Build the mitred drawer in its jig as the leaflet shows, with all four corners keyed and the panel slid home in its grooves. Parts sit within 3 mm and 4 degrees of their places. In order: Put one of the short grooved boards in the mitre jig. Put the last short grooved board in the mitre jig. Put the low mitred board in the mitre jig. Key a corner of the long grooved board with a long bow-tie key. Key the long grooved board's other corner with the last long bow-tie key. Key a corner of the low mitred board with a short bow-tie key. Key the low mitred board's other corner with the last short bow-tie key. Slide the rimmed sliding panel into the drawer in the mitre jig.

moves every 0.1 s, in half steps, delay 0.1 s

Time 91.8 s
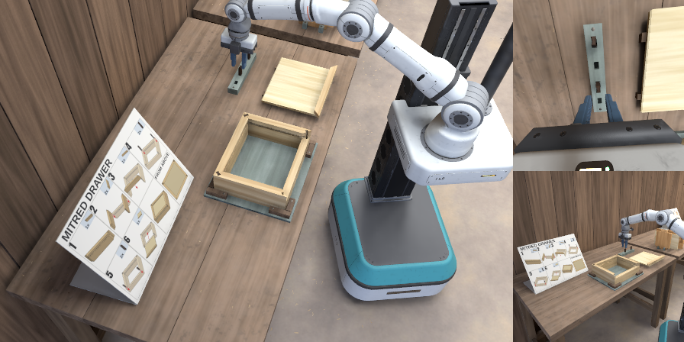C554 R490807583500600500595500468025e573729547

hold
hold
R501512498
R503522499
R503528499500502500500
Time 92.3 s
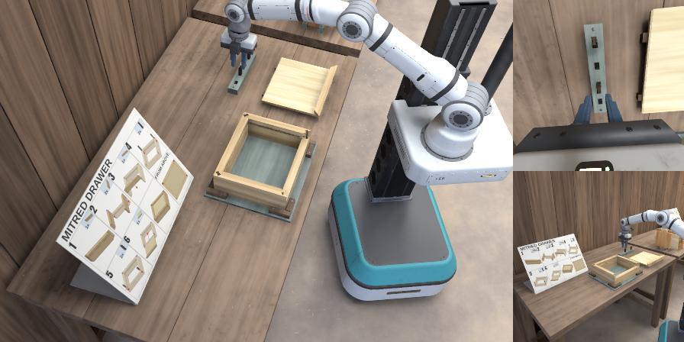C554 R490808583500600500595500468025e572729547

R500524500
R500514500
hold
hold
R500498500500500500475
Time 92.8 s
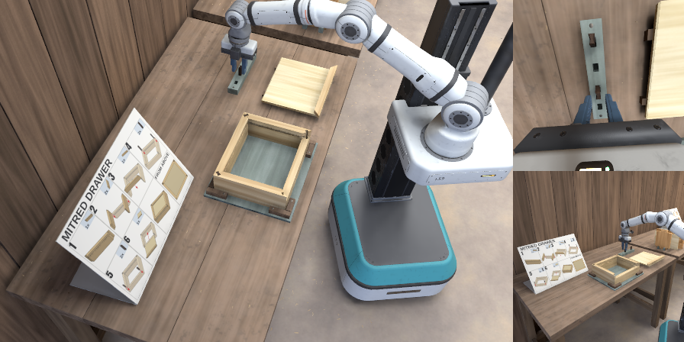C554 R490813584500600500595500468025e572730547

R500500500
hold
hold
hold
hold
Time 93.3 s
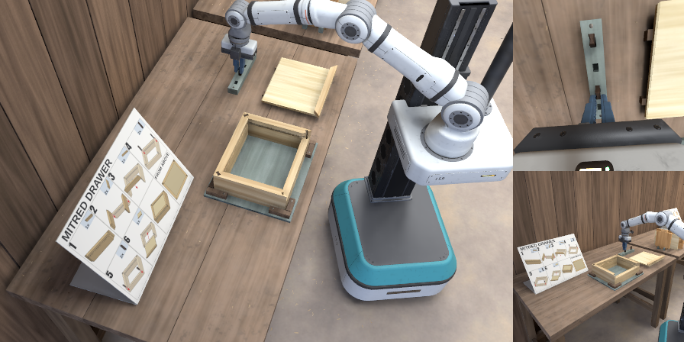C554 R490813584500600500595500468008e572730547

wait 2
R500474500
R499450497
R502434492500496500500
R504436484500492500500
R507438474500486500500
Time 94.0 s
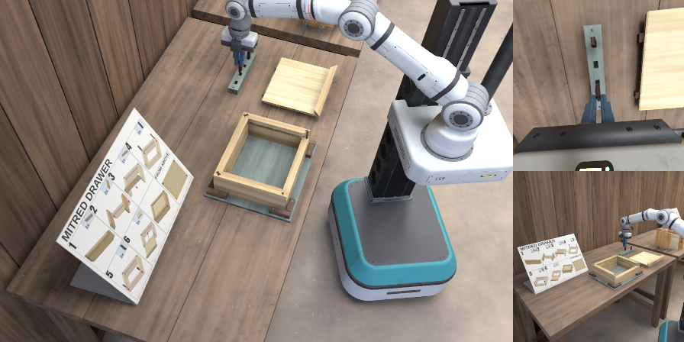C554 R490801582500600500595500470008e574725546

R512442461500480500500
R517450434500466500500
R525458407500454500500
R530470389498444499500
R531482383498440499500
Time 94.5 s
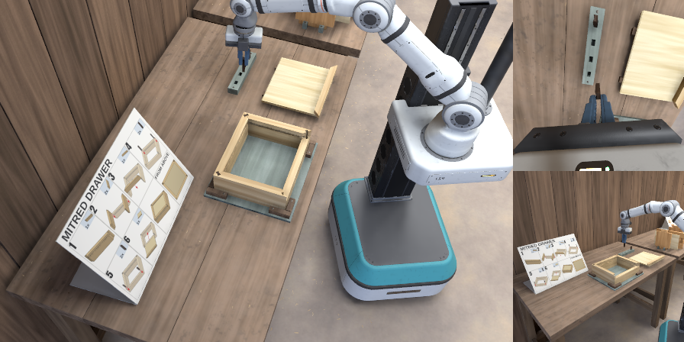C554 R496789563499600500600501504008e582709535

R530490380500438500500
R533490379500438500500
R533490379498438499500
R532492381498438499500
R530492380500438500500
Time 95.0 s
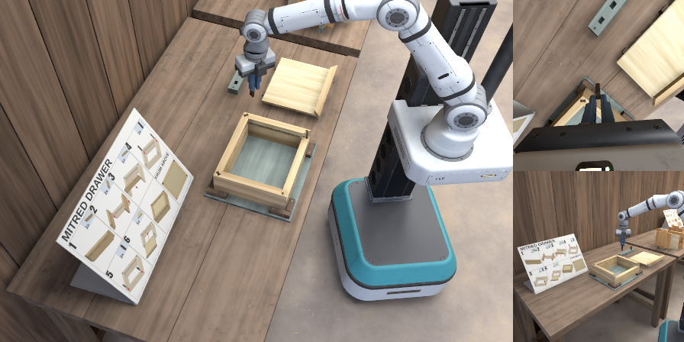C554 R504786531500600500581500558008e591696519

R533490379500438500500
R533490379498438499500
R532490381498440499500
R532490381500440500500
R530490380500438500500
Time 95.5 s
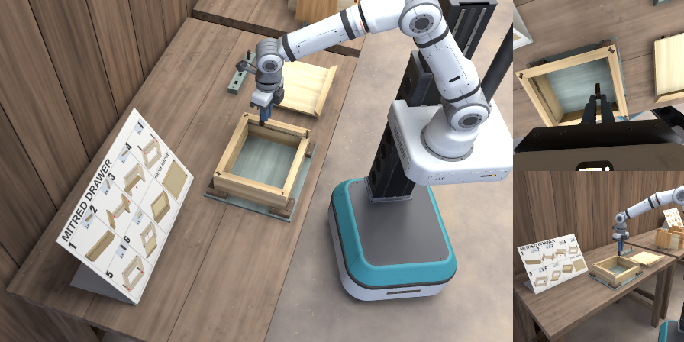C554 R513784499500600500537500593008e599690506

R531490378498438499500
R532492381498438499500
R532492381500438500500
R531492383500440500500
R528496388498444499500
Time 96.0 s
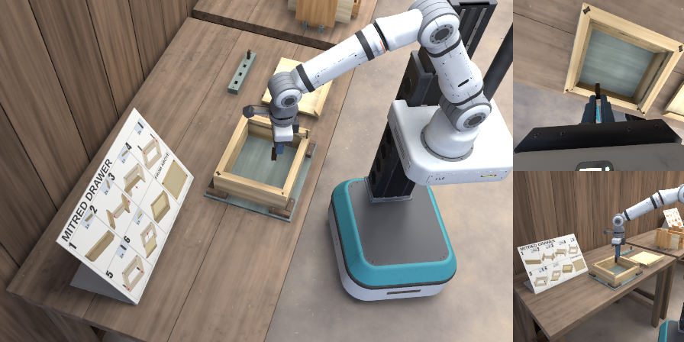C554 R522782467500600501481499598008e604689494

R525506402498450499500
R517526434498466499500
R508542468500482500500
R503532490
hold
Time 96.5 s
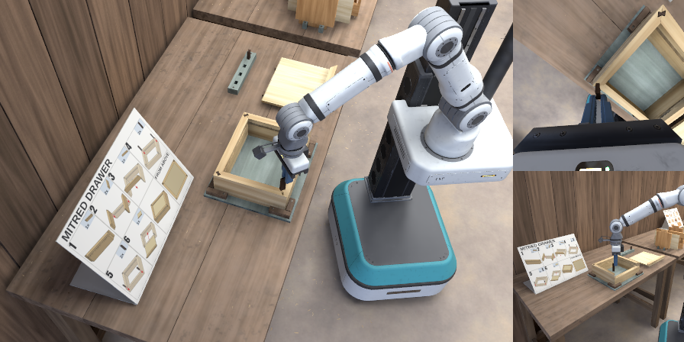C554 R526788452500600501455499589008e603691487

hold
R499500502
hold
hold
R505508503
R511514506498502499500
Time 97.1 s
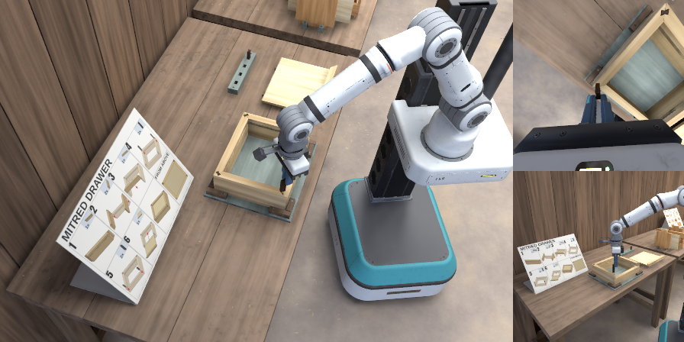C554 R526788452500600501455500589008e603691487

R509516505
R504516505
R502516501
R500516500
hold
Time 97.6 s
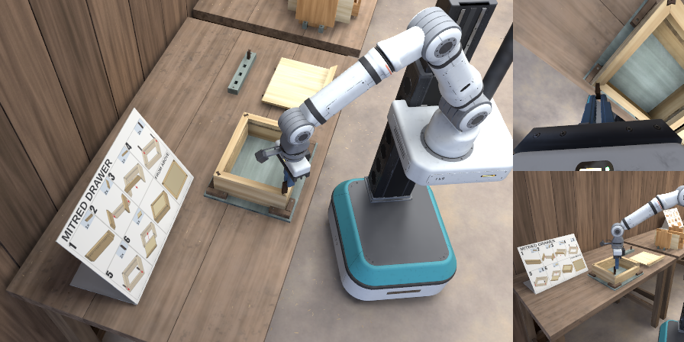C554 R527793453500600500456500590008e602691487

hold
hold
R500514500
R500526500
R500528500
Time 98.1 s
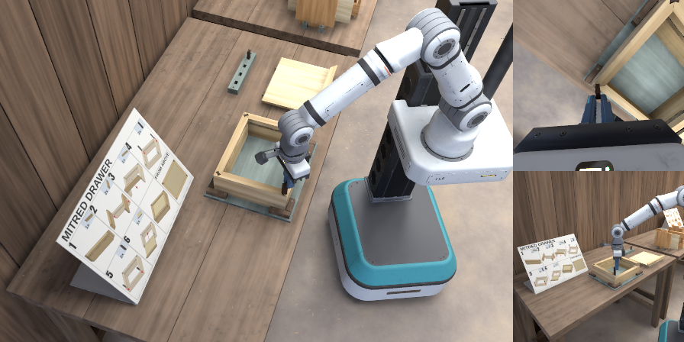C554 R527795453500600500456500590008e601692486

R500520500
R500512500
hold
hold
hold
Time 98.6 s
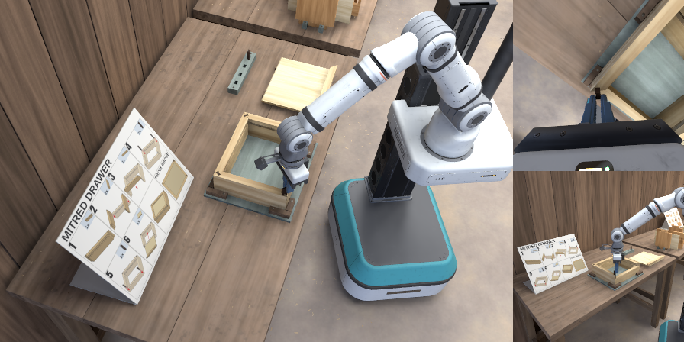C554 R527799453500600500456500590008e600693486

R500516500
R502534501
R500544500
R500538500500500500510
R500522500
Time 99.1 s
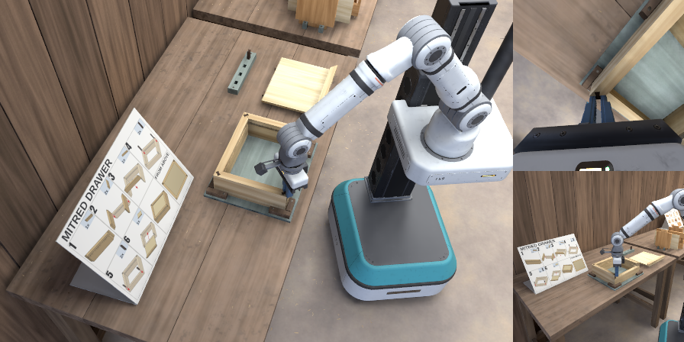C554 R527807453501600500456500590008e597696484

hold
R500500500
R500500500500500500482
hold
hold
hold
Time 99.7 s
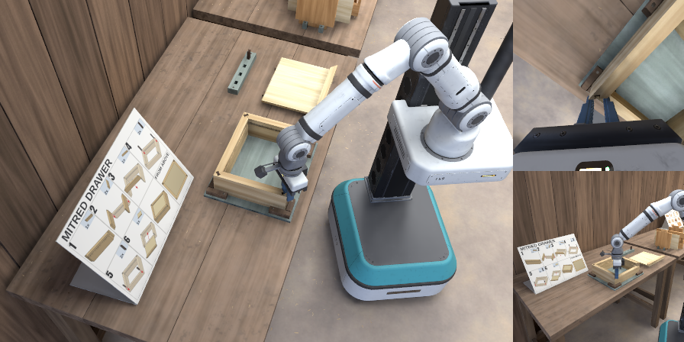C554 R527808453501600500456500590009e596696484

hold
hold
hold
R500504500
R500508500
R500508500
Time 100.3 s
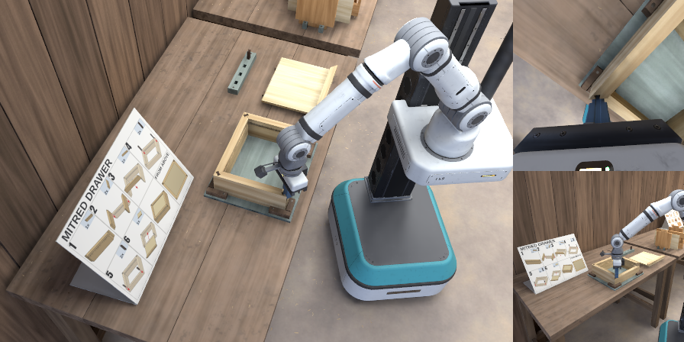C554 R527808453501600500456500590000e596696484

hold
hold
R500474500
R499442502500500500525
R497420514500506500500
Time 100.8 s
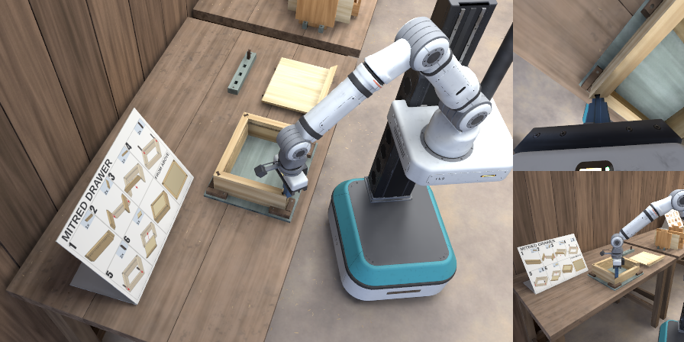C554 R527803453500600500456500590000e598694485

R495424534500514500500
R485454569500530500500
R479486602500546500500
R476506621501554498500
R476508625501556498500
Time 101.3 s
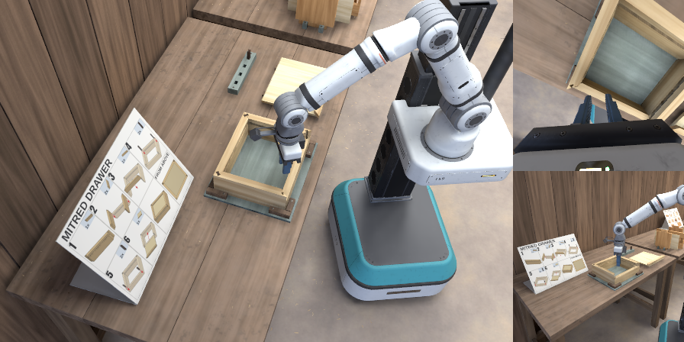C554 R523793473501600499486501599025e601690495

R477508626500558500500
R476510628502558501500
R475510627502556501500
R475510627502556501500
R474510629502558501500
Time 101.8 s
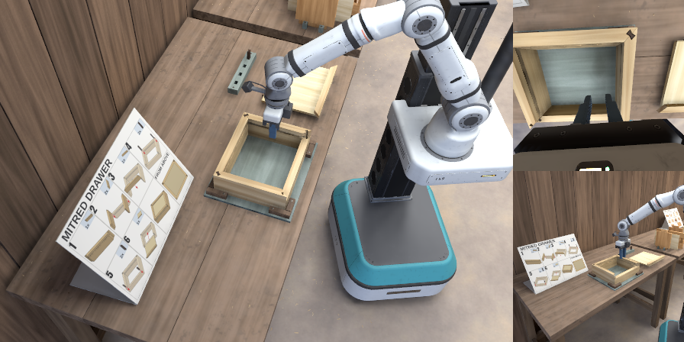C554 R517795504500600499532501595025e598691506

R475510627501558498500
R475510627501556498500
R475510627502556501500
R475510627502556501500
R475510627502556501500
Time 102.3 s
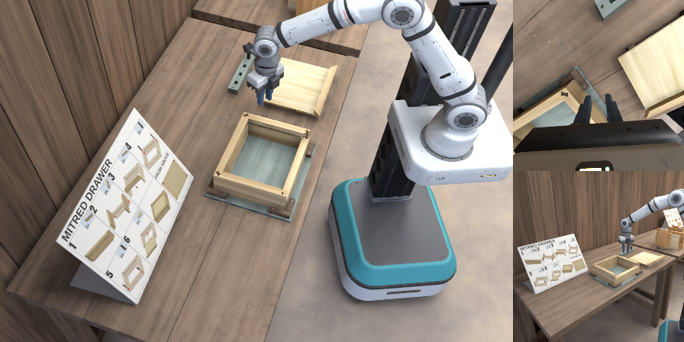C554 R509798541500600499579501561025e590698524

R475510627502558501500
R475510627502558501500
R476510628501556498500
R475512627501556498500
R475510627502556501500
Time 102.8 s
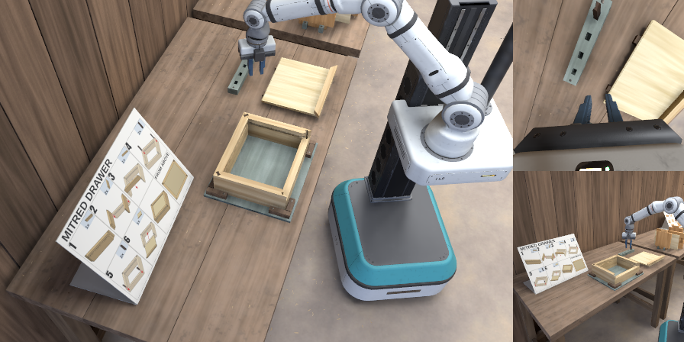C554 R503801572501600499598500518025e584707538

R476510625502556501500
R477508615502550501500
R480512596502542501500
R488520564502530501500
R494528536500516500500
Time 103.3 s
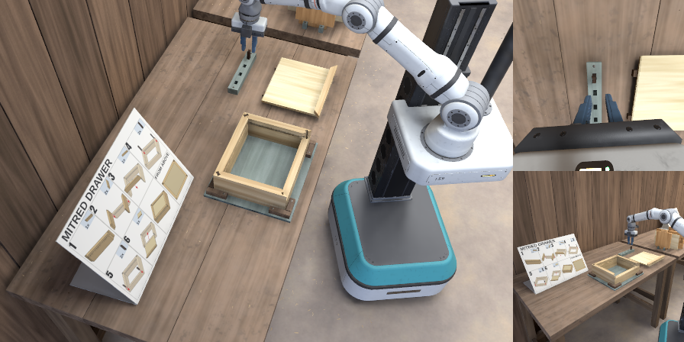C554 R498804603500600500596500471025e577730556

R495520513500506500500
R498508504
R500500500502500501500
hold
hold
